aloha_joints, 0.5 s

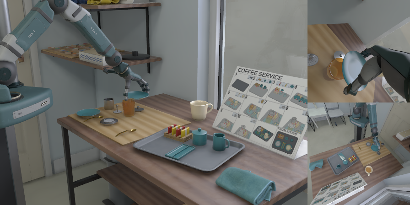R joints -60 38 103 -2 -9, 362 533 113, 11 0 -99, 39 92 5, 96, tips 15 -17 120, 21 112 121, 4 112 123. Torso joints 623. Base. Camera 1082 -980 586, -37 88 -29, 93 38 -2
[-1.039, 0.666, 1.804, -0.029, -0.160, 1.00, 0.015, -0.017, 0.120, 0.021, 0.112, 0.121, 0.004, 0.112, 0.123, 0.623, 0.000, 0.000, 0.000]

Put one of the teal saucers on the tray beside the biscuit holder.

[-0.833, 0.598, 1.934, -0.088, -0.164, 1.00, 0.015, -0.013, 0.120, 0.021, 0.106, 0.123, 0.004, 0.107, 0.124, 0.623, 0.000, 0.000, 0.000]
